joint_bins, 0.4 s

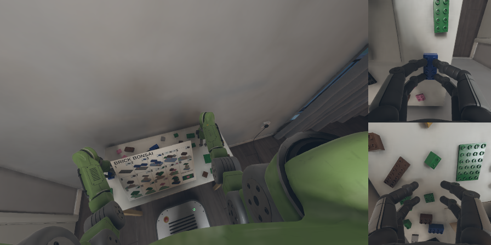R joints 10 -4 45 44 148 102 -32, 501 -274 71, 0 0 -100, -98 19 0, 44, tips 18 -30 146, 18 30 147, -18 30 146, -18 -30 147. L joints 22 -1 25 68 143 112 32, 454 352 71, 0 1 -100, -1 100 1, 9, tips 18 13 145, 18 -13 146, -18 -16 147, -18 18 147. Torso joints 830. Base. Camera 103 -20 907, 57 -17 -81, -29 -96 0

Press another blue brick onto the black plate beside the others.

128 127 128 128 128 128 128 89 128 128 128 128 128 128 128 128 128 128 128 128 92 145 142 112 117 150 56 0 128 125 127 128 132 126 128 132 126 128 124 126 128 128 128 128
